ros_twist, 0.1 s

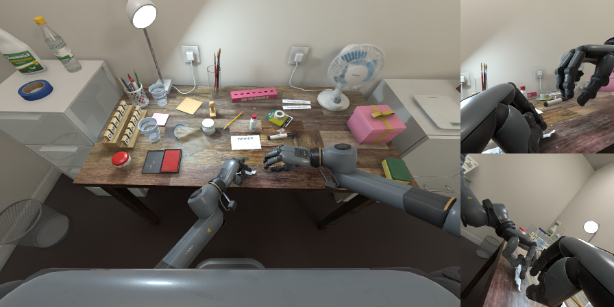R 460 -146 67, 13 52 -84, 21 82 54, 14, tips 17 31 124, 25 62 125, 6 62 125, -13 41 66. L 473 -67 22, 35 -68 -64, -83 9 -55, 0, tips 24 -44 81, 23 -47 124, 6 -44 75, -13 -40 67. Base. Head 0 55. Camera 122 -1 632, 58 0 -82, 0 -100 0

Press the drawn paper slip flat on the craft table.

right_twist: {linear: {x: 0.000, y: 0.000, z: 0.000}, angular: {x: 0.00, y: 0.00, z: 0.00}}
right_gripper: {position: 0.014}
right_thumb: {thumb_x: 0.000, thumb_y: 0.000, thumb_z: 0.000}
right_index: {index_x: 0.000, index_y: 0.000, index_z: 0.000}
right_middle: {middle_x: 0.000, middle_y: 0.000, middle_z: 0.000}
right_ring: {ring_x: 0.000, ring_y: 0.000, ring_z: 0.000}
left_twist: {linear: {x: 0.004, y: 0.012, z: -0.041}, angular: {x: 0.00, y: 0.00, z: 0.00}}
left_gripper: {position: 0.000}
left_thumb: {thumb_x: 0.000, thumb_y: 0.000, thumb_z: 0.000}
left_index: {index_x: 0.000, index_y: 0.000, index_z: 0.000}
left_middle: {middle_x: 0.000, middle_y: 0.000, middle_z: 0.000}
left_ring: {ring_x: 0.000, ring_y: 0.000, ring_z: 0.000}
cmd_vel: {linear: {x: 0.000, y: 0.000}, angular: {z: 0.00}}
head: {pan: 0.00, tilt: 0.00}
